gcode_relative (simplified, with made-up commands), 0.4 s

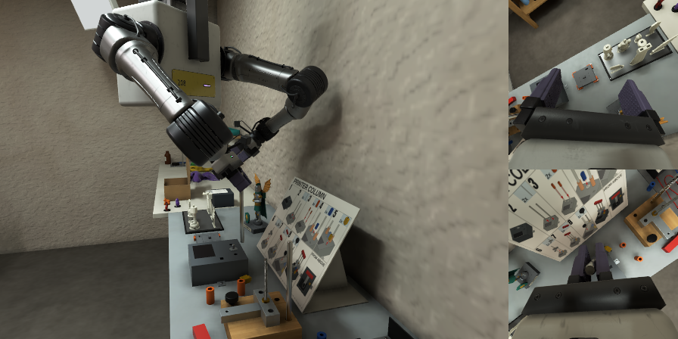R 266 -15 291, 63 15 -76, 23 -97 0, 11. L 57 278 322, -65 -40 -64, -20 91 -37, 94. Camera 725 -807 505, -46 87 -18, 88 47 0

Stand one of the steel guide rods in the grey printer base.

T1 G91 G1 X-59.3 Y43.9 Z-23.5 A-0.1 B0.1 C8.4 S0.0
